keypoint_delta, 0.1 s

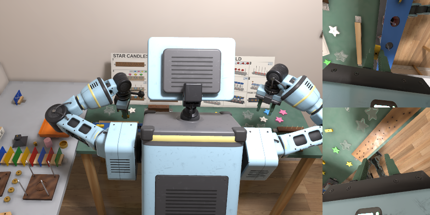R 492 913 960, 0 100 0, 86 0 -52, 44. L -165 1009 1018, 0 100 1, -13 1 -99, 12. Base. Camera 1164, 1 68 73, 100 -1 0

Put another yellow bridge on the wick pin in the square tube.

R500500500 L476493486502500510495500487 B500500500
